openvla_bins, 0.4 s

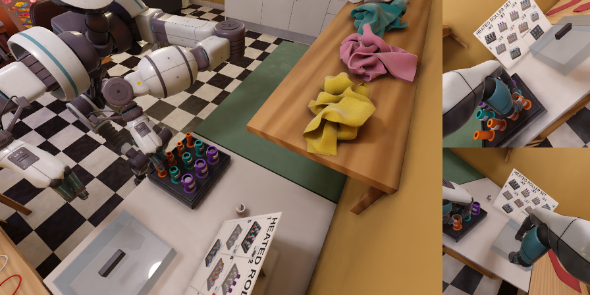R -378 109 545, 4 62 78, 87 36 -33, 23, tips 22 28 153, 23 88 155, 9 54 92. L -225 49 740, 7 62 78, -70 -53 48, 11, tips 22 -37 153, 24 -81 155, 9 -56 79. Base. Camera 722, -3 -62 -78

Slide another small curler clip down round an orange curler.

128 128 128 128 128 128 48 128 128 128 128 128 128 128 128 128 129 141 144 128 128 128 0 128 128 128 128 128 128 128 128 128 128 128 128
